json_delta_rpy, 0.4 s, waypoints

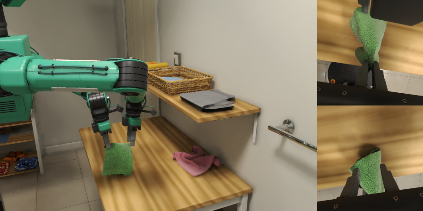R 516 -87 156, -14 0 -99, -1 -100 0, 41. L 410 -87 157, 13 0 -99, 0 -100 0, 9. Base. Camera 228 -1192 679, 34 89 -30, 93 -37 -2

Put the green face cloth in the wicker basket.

{"right": {"position": {"x": -0.2, "y": 6.6, "z": 3.0}, "rotation": {"roll": -0.1, "pitch": 1.9, "yaw": 5.0}, "grip": 0.40}, "left": {"position": {"x": -0.1, "y": 0.0, "z": 0.1}, "rotation": {"roll": 0.1, "pitch": 0.0, "yaw": 0.0}, "grip": 0.04}, "base": {"forward": 0.1, "left": 0.2, "turn_left": 0.0}}
